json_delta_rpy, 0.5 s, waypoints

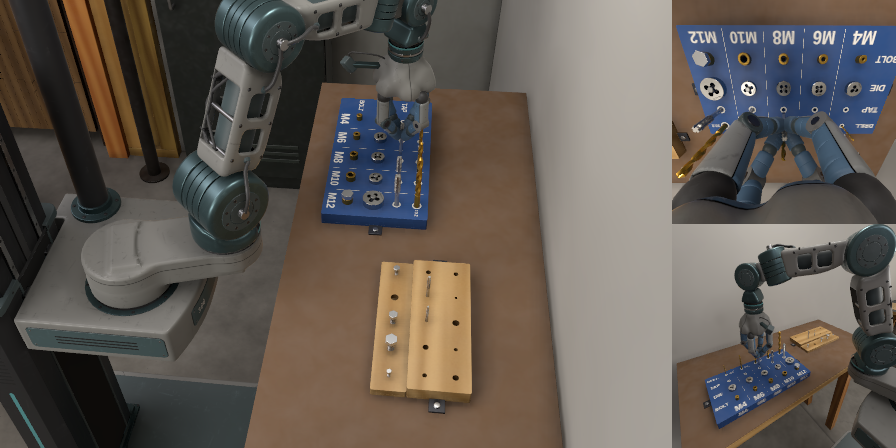R 484 327 100, 0 0 -100, 70 71 0, 3, tips 0 -10 157, 10 0 157, 0 12 157, -12 0 157. Base. Camera 510 -789 980, -9 70 -71, 99 12 -2

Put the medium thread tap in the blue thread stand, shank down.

{"arm": {"position": {"x": -0.8, "y": -0.3, "z": -6.9}, "rotation": {"roll": 0.1, "pitch": 0.2, "yaw": -0.1}, "grip": 0.00, "thumb": {"thumb_x": 0.0, "thumb_y": 7.4, "thumb_z": -3.9}, "index": {"index_x": -11.0, "index_y": 2.0, "index_z": -6.0}, "middle": {"middle_x": 0.0, "middle_y": -12.8, "middle_z": -6.9}, "ring": {"ring_x": 11.9, "ring_y": 1.0, "ring_z": -6.1}}}
